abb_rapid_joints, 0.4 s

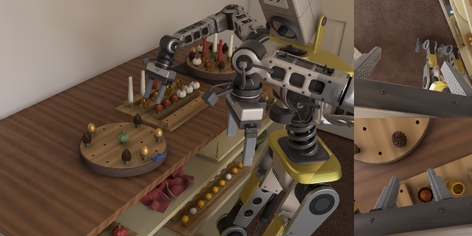R joints 59 92 -73 116 -90 54 -14, 393 -376 119, 33 23 -91, 58 -81 1, 51. L joints 7 115 19 119 125 -99 35, 296 341 356, 0 0 -100, 0 -100 0, 110. Torso joints 422. Base. Camera 608 1184 914, -17 -86 -49, -98 18 3
T_ROB_R: MoveAbsJ [58.8,92.1,-72.8,115.5,-89.8,53.6,-13.7], vmax, fine, tool0;
T_ROB_R: g_MoveTo 51.3;
T_ROB_L: MoveAbsJ [6.5,115.2,19.4,119.0,125.0,-98.6,34.7], vmax, fine, tool0;
T_ROB_L: g_MoveTo 110.0;
Set_torso [422.4];
Set_base [0.0,0.0,0.0];

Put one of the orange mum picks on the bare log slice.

T_ROB_R: MoveAbsJ [59.6,101.0,-78.4,116.2,-85.6,47.1,-17.5], vmax, fine, tool0;
T_ROB_L: MoveAbsJ [6.5,115.3,19.5,118.9,125.1,-98.7,34.6], vmax, fine, tool0;
Set_torso [421.5];
